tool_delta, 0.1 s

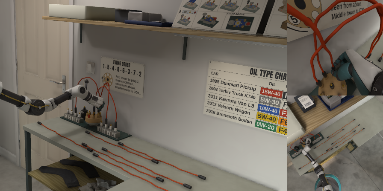R -261 644 2117, 9 75 66, 99 0 -13, 2, tips 13 35 124, 16 58 125, 6 45 63, -10 43 56, -22 42 51. Base. Camera 1595, 2 25 97, 100 -6 0

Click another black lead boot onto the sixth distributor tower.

R504500506500500500498t507525490i504476489m500501499r500500500l500500500 B500500500
